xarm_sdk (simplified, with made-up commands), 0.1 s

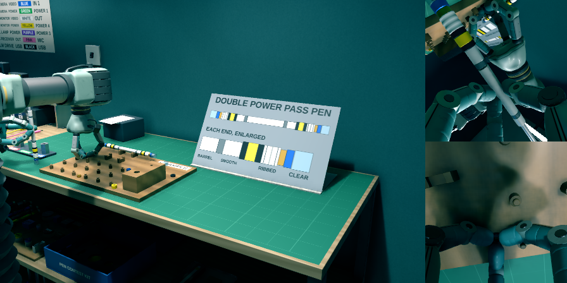R 564 29 13, 0 1 -100, -73 68 0, 8, tips 0 -12 132, 11 6 132, -10 6 132. L 457 143 117, 53 -85 1, 85 53 0, 5, tips 0 16 147, 5 -6 143, -6 -6 143. Base. Camera -281 -974 446, 82 50 -29, 52 -85 0
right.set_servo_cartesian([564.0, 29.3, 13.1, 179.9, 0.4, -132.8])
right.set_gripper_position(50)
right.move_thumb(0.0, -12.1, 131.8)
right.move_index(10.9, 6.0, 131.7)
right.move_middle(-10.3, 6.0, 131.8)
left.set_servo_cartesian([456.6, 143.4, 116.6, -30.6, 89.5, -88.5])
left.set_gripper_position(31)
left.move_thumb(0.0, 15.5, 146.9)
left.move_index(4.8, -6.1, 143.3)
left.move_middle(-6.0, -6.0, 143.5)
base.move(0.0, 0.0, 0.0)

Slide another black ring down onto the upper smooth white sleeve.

right.set_servo_cartesian([563.6, 29.2, 21.7, 179.9, 0.4, -132.8])
right.set_gripper_position(0)
right.move_thumb(0.0, -9.6, 130.3)
right.move_index(7.4, 3.6, 129.3)
right.move_middle(-6.7, 3.7, 129.7)
left.set_servo_cartesian([456.6, 143.9, 113.4, -79.5, 89.5, -137.4])
left.set_gripper_position(0)
left.move_thumb(0.0, -4.3, 135.9)
left.move_index(-9.5, 5.4, 132.5)
left.move_middle(9.1, 5.3, 132.3)
